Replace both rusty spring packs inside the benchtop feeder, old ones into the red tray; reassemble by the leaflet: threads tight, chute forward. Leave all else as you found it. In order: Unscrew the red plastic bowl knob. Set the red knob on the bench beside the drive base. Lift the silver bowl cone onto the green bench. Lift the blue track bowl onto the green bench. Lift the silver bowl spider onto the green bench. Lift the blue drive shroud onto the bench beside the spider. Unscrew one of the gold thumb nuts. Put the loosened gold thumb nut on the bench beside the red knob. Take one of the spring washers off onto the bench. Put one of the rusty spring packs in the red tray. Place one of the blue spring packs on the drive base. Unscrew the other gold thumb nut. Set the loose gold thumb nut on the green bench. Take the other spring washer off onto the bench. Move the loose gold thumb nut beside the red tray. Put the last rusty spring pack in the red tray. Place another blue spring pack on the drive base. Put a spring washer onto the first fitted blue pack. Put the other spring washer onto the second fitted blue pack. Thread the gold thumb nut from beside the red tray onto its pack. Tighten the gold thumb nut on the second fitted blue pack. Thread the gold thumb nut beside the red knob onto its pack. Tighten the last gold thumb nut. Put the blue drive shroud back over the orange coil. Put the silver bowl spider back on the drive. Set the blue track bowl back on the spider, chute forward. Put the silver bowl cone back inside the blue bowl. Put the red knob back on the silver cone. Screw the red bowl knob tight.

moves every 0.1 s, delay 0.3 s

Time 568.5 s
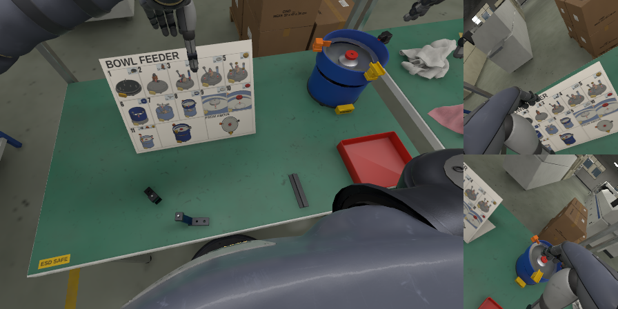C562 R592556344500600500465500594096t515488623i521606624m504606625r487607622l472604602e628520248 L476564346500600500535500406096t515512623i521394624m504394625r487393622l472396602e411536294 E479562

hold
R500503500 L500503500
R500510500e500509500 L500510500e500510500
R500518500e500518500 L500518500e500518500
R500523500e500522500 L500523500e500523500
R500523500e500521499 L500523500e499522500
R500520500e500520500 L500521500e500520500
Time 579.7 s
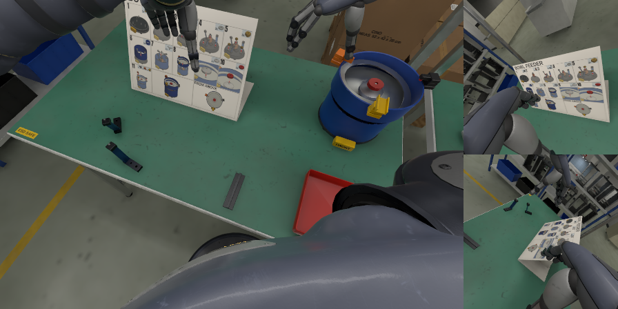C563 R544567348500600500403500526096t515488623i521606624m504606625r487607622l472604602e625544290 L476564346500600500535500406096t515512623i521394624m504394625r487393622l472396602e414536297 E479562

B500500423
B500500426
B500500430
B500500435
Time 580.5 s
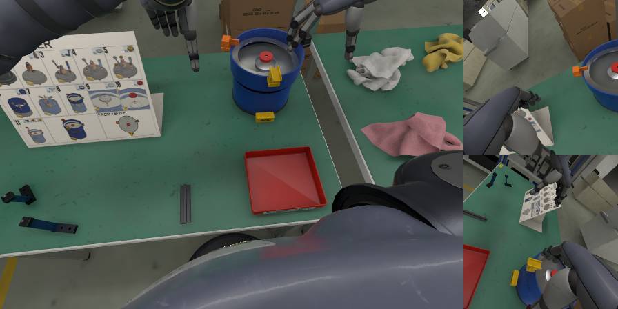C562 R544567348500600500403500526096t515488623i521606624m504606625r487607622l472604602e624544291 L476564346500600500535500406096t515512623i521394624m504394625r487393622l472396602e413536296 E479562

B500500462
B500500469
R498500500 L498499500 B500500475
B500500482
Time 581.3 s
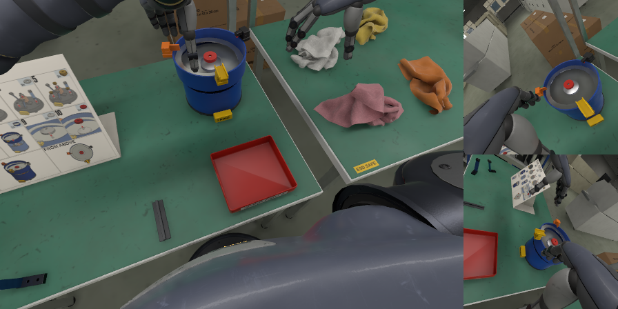C562 R544567348500600500403500526096t515488623i521606624m504606625r487607622l472604602e623545294 L476564346500600500535500406096t515512623i521394624m504394625r487393622l472396602e411536294 E479562

B500500500 E508492
E527472
E549451
E557442
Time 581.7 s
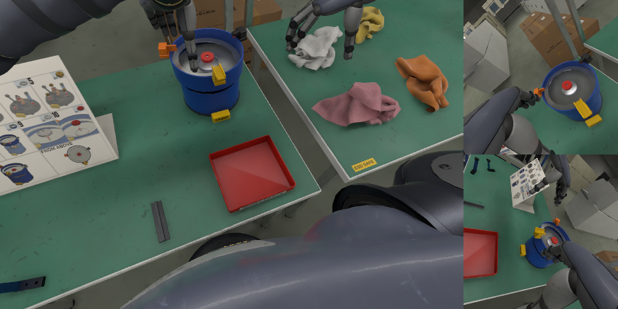C562 R544567348500600500403500526096t515488623i521606624m504606625r487607622l472604602e623545294 L476564346500600500535500406096t515512623i521394624m504394625r487393622l472396602e411536294 E480562

E545454
hold
hold
hold
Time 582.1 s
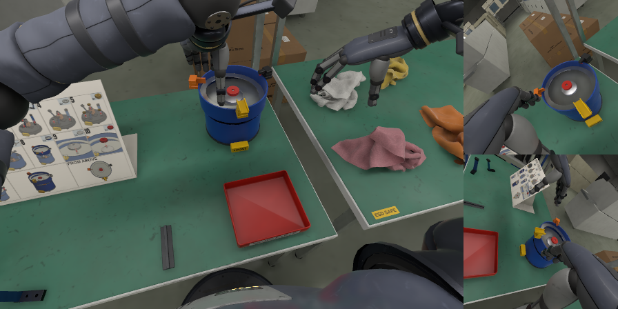C552 R564571334500600500410500543096t515488623i521606624m504606625r487607622l472604602e632548266 L497567344500600500517500401096t515512623i521394624m504394625r487393622l472396602e424540305 E490551

hold
hold
hold
hold
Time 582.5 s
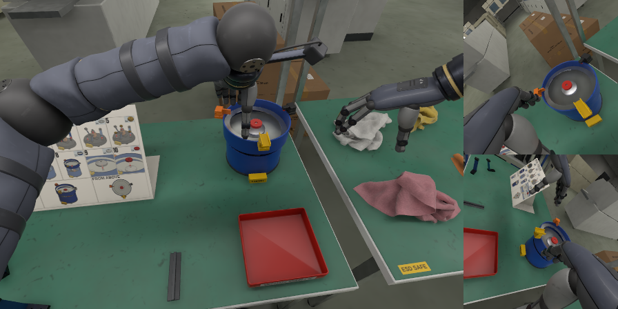C548 R570572329500600500413500548096t515488623i521606624m504606625r487607622l472604602e634550257 L504569343500600500511500401096t515512623i521394624m504394625r487393622l472396602e429541308 E494548

Li499500500m500504500
Li498500500m500524497r500516501l500505502
Li496500500m501551480r500543492l502529507
Li495500500m502555456r502562465l506558491
Lm502535456r503549448l507559463
Lm501513473r503523457l505534455
Ll501508466
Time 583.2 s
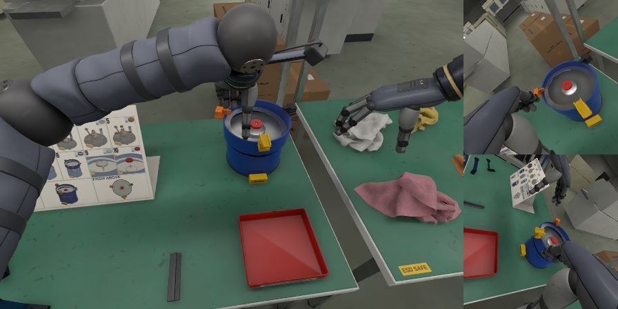C548 R570572329500600500413500548096t515488623i521606624m504606625r487607622l472604602e634550257 L504569343500600500511500401084t515512623i518395624m505433615r487424619l473414608e429541308 E494548

Lm500501495r500500495l500500489
Lr500500496l500500495
Ri499500500m500496500
Ri497500500m500476497r500484501l500495502 Lr500500498l500499498
